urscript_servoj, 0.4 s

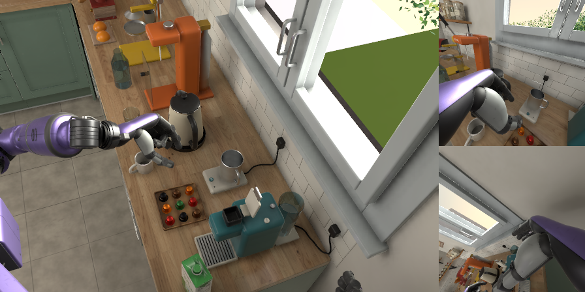R joints 65 32 -24 106 -99 66 -92, 784 -96 479, -11 98 -15, 97 8 -21, 168, tips 26 -18 216, 37 182 218, 7 183 219, -22 184 213, -49 181 180. L joints 1 68 25 139 48 -84 100, 657 569 218, 54 -38 -75, -61 -79 -3, 34, tips 26 -40 218, 27 -124 219, 11 -76 130, -17 -70 115, -37 -68 104. Torso joints 435. Camera 437 -232 1334, 28 55 -79, 93 -37 7
servoj([1.1283, 0.5626, -0.4166, 1.8459, -1.7249, 1.1499, -1.6112]) # right
rq_move(0) # right
set_thumb([0.026, -0.018, 0.216]) # right
set_index([0.037, 0.182, 0.218]) # right
set_middle([0.007, 0.183, 0.219]) # right
set_ring([-0.022, 0.184, 0.213]) # right
set_little([-0.049, 0.181, 0.180]) # right
servoj([0.0261, 1.1851, 0.4287, 2.4195, 0.8440, -1.4747, 1.7395]) # left
rq_move(204) # left
set_thumb([0.026, -0.040, 0.218]) # left
set_index([0.027, -0.124, 0.219]) # left
set_middle([0.011, -0.076, 0.130]) # left
set_ring([-0.017, -0.070, 0.115]) # left
set_little([-0.037, -0.068, 0.104]) # left
set_torso([0.435])

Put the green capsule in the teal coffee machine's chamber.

servoj([1.1307, 0.5621, -0.4159, 1.8456, -1.7239, 1.1505, -1.6106]) # right
servoj([-0.0811, 1.1308, 0.3473, 2.4409, 0.7267, -1.4066, 1.7238]) # left
set_index([0.026, -0.124, 0.219]) # left
set_ring([-0.018, -0.071, 0.115]) # left
set_torso([0.434])
